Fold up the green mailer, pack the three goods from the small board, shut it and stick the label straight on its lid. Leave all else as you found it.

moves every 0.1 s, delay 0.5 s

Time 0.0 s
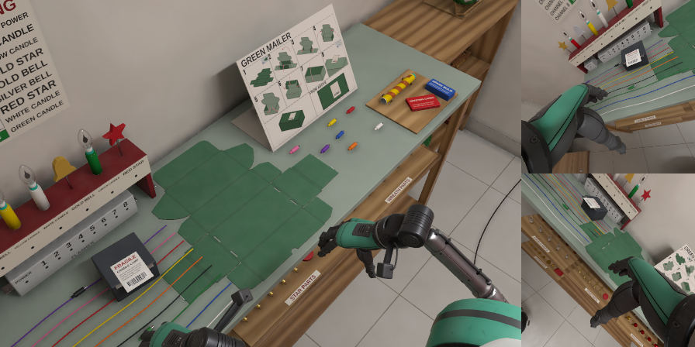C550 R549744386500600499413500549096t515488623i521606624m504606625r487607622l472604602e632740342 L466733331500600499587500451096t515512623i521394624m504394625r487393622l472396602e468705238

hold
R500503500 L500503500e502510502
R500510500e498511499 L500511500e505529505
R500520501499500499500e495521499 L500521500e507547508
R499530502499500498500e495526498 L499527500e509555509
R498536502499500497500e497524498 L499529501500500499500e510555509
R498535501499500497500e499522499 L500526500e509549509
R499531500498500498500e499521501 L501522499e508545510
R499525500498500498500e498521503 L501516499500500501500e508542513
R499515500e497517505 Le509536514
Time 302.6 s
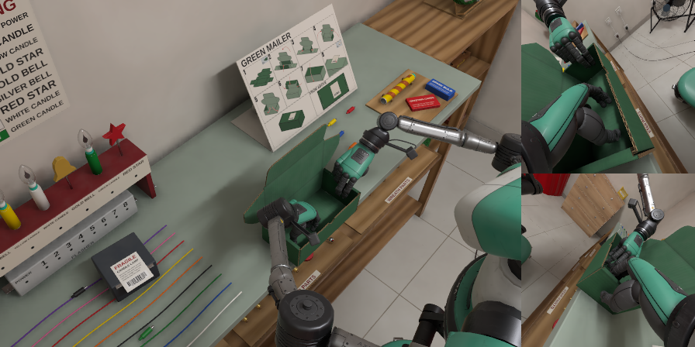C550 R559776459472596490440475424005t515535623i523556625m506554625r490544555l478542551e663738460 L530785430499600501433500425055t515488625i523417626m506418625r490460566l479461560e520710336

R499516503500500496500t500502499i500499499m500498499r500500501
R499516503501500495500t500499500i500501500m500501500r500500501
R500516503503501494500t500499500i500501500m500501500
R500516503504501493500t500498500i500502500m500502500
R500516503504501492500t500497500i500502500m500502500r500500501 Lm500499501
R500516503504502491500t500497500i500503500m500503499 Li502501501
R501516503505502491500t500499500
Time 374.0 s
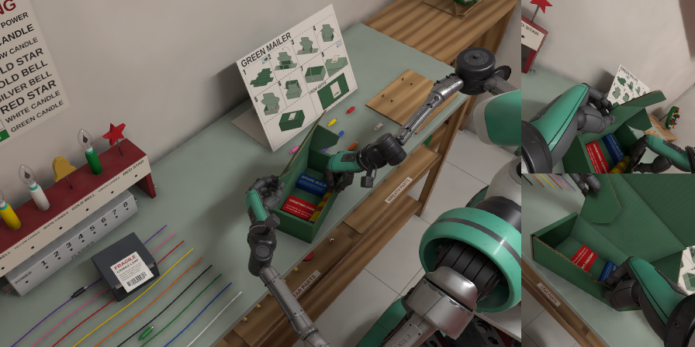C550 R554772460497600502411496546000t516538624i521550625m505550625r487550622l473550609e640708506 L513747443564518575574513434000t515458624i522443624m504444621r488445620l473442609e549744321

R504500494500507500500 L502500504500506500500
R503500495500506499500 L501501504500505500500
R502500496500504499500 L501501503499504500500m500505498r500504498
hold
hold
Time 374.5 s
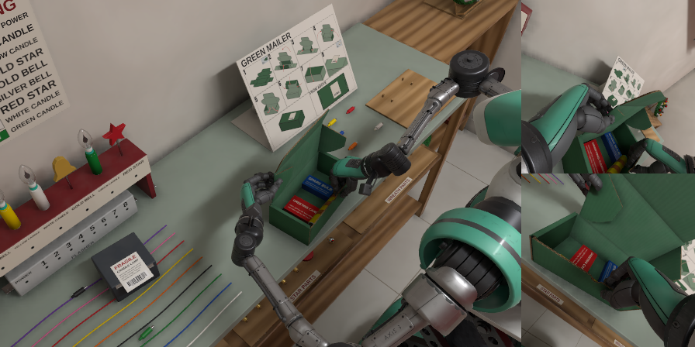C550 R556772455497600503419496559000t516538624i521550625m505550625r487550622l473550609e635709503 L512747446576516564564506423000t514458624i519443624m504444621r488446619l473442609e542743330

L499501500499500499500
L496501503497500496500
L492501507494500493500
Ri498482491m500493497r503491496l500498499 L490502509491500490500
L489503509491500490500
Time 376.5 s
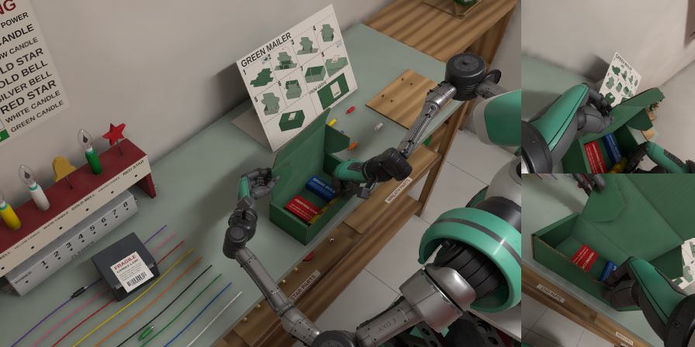C550 R557772454498600503422497563000t516538624i521550625m505550625r488549622l472549609e633710502 L511747449579516559560503420000t514458624i519443625m504444621r488446619l473442609e539743335

Rt500499499i500506501m500503499r500503500l499503500
Rt500498499i500504500m500503500r500503500l500503500
Rt499493499i500513500m500510500r500510500l500513500
Rt499489500i500519499m500513500r500514499l500516500 L500500500
Rt499492501m500512500r500513500l500513500
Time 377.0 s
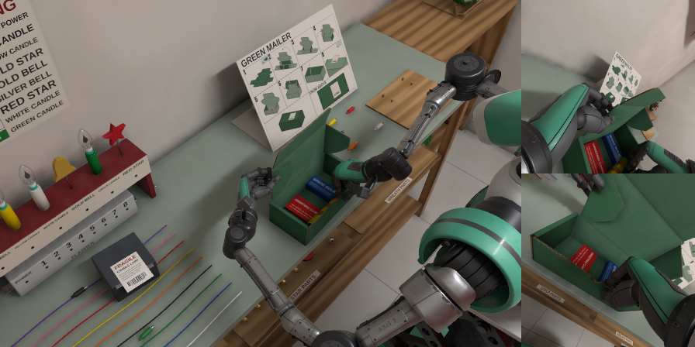C550 R557772454498600503423496563000t516535625i521550626m504551626r488550623l473550609e633710502 L511747449579516559560503420000t515458624i522443625m504444621r488447619l473442609e539743335

R500500500t500497500i501508499r500508499l500508500
Rt500501500i501500500
R500500500l500502500
hold
hold
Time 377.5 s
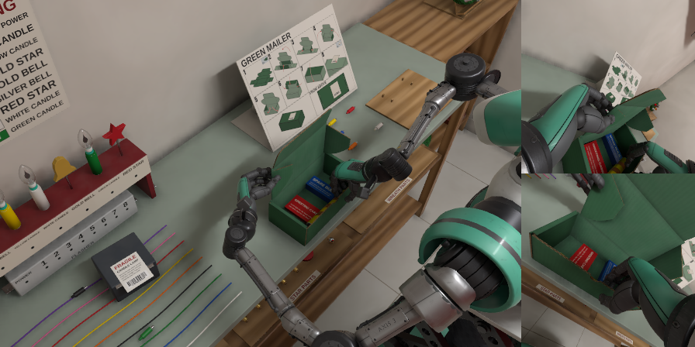C550 R557772454498600503423497564025t515526624i520567625m504564625r488564622l472566609e633710502 L511747449579516559560503420000t515458624i522443625m504444621r488446619l473442609e539743335

R499493499
R498480498
R494474497497501498500
R488480496493501493500e492490495
R483489496490501488500
R481495495488501486500 L500500500
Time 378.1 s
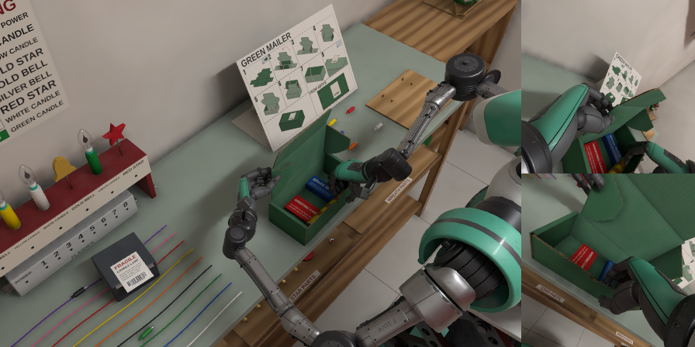C550 R557772454498600503423497564025t515527624i521567625m504567625r488567621l472570609e633710502 L511747449579516559560503420000t515458624i522443625m504444621r488446619l473442609e539743335

R481500495487502486500
R481502496488501486500
R483505498488501486500
R485508500488500486500
R488513501488500488500
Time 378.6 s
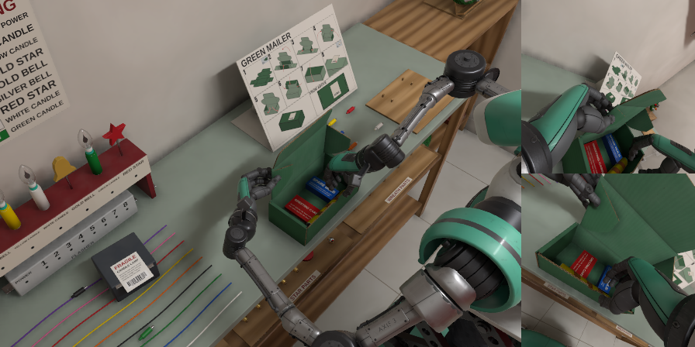C550 R553763452506600495424508564025t515527624i521567625m504567625r488568621l472570609e630706500 L511747449579516559560503420000t515458624i522443625m504444621r488446619l473442609e539743335

R491518500489500489500
R495522500492501492500
R498524500495500495500
R500519500497500497500 Lt498472486r501502499
R501510500
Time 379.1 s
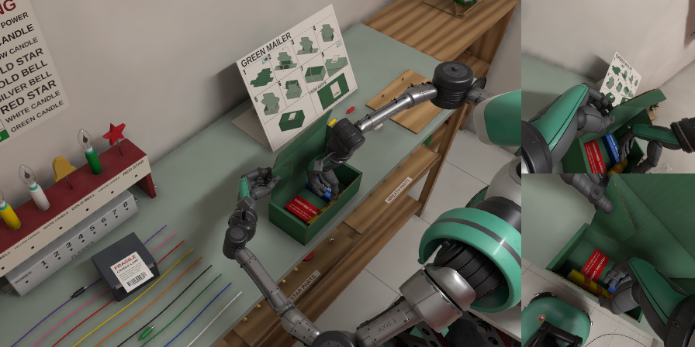C550 R545765449533590472433544560025t515527624i521567625m504567625r488568621l472570609e620711491 L511747449579516559560503420000t515458624i522443625m504444621r488446619l473442609e539743335

hold
R500500500
hold
R500501500
R500504499499500499500e499498499
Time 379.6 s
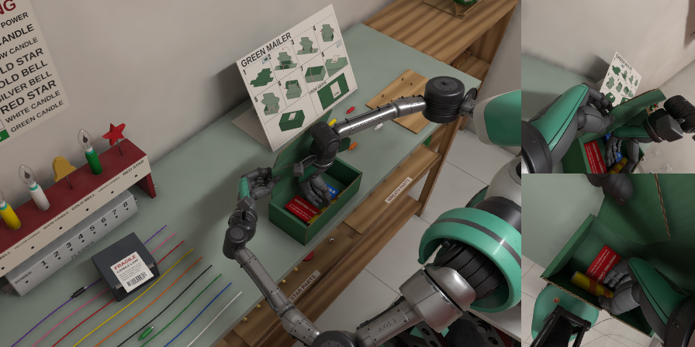C550 R543775449543582462439558554025t515527624i521567625m504567625r488568621l472570609e617717487 L511747449579516559560503420000t515458624i522443625m504444621r488446619l473442609e539743335

R501507499498501498500
R500509499498501497500
R500510499498501498500
R500506499 Lm501504499r500502499
hold
Rl500501500
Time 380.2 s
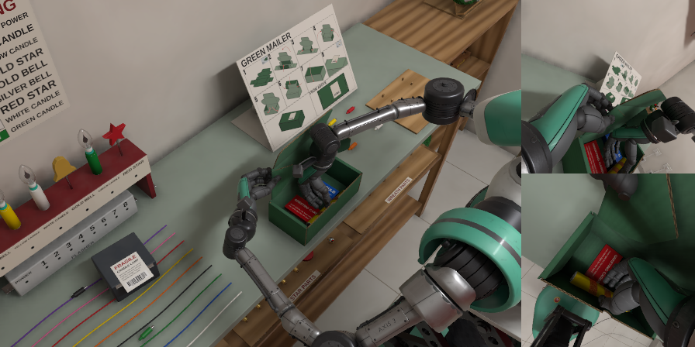C550 R543776449544581462439558554025t515527624i521567625m504567625r488568621l472570609e617717487 L511747448579516559560503420000t515458624i522443625m504444621r489446619l473442609e539743335

Rm499500500
Rl500502500 Lm500503499
Rt500500501i500497500m500496500r500496500l500496500
Rt500500501m500495500
Rt500499500i500496500r500496500l500496500
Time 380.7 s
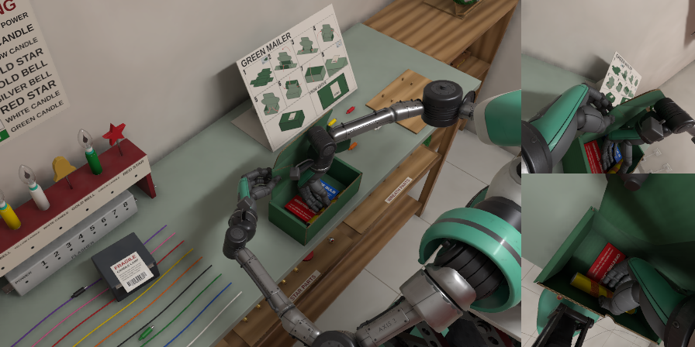C550 R543778448545579459441561553025t515526624i521566625m504567625r488568621l472568609e617718486 L511747448579516559560503420000t515458624i522443625m505444622r488446619l473442609e539743335

Rt500500499i500496500m500495500r500496500l500495500
R501502500500500499500i500496500m500495500r500496500l500495500
R501501500i500496500m500495500r500496500
R501501500500500500500i500496500m500495500r500496500l500495500
Ri500496500m501500500r500496500l500495500
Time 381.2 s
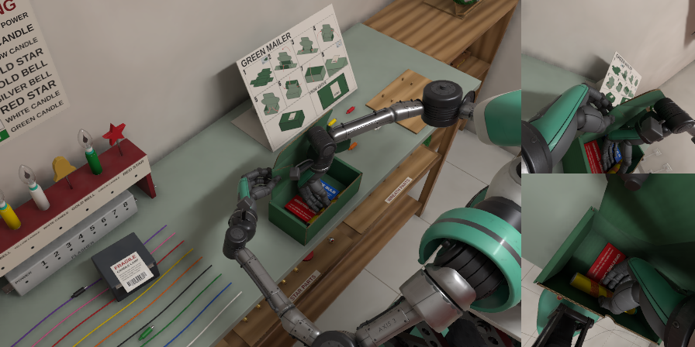C550 R543779448545579459441561553023t515526625i521564625m504563625r488564621l472565609e617718486 L511747448579516559560503420000t515458624i522443625m505444622r488446619l473442609e539743335

Ri500496500r500496500
Ri500496500m500501499r500496500l501496500
Rt500503500i500499500m500498500r500495500
Rt500508499i499497499m500497499
Rr500499500
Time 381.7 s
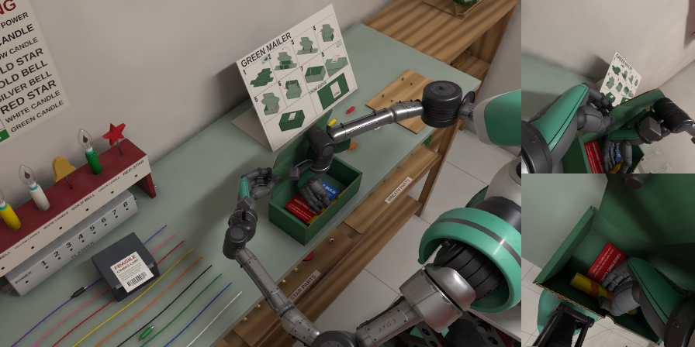C550 R543779448546579459442562553018t515525624i521558625m504557626r488559621l472558609e617718485 L511747448579516559560503420000t515458624i522443625m505444622r488446619l473442609e539743335

Rt500510498i499497498m500497499r500499499l500499500 Lt499472486r500501500
Rr500498499
hold
Ri500497499r500499499
Rr501498499
hold
R501500500r501500500
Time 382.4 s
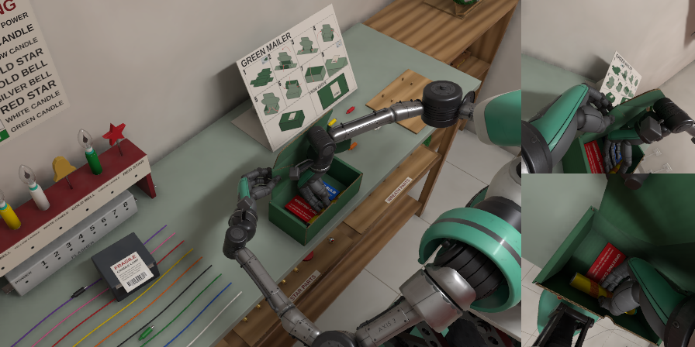C550 R543779448546579459442562553016t515525624i521556625m504557625r487554622l473553609e617718485 L511747449579516559560503420000t515458624i522443625m505444622r488446619l473442609e539743335

R500497500
R500494500
R500490500502500502500
R500488501503500504500t500503500i500497500m500495499r499500500l500499500
R499486501506500506500t500502500m500498500l500501500
R499485500507500508500t500503500i500497500m500498500
R499489500506500506500t500501502i500499501m500498501r500497500l500501500
R500496500t500501502i500499501
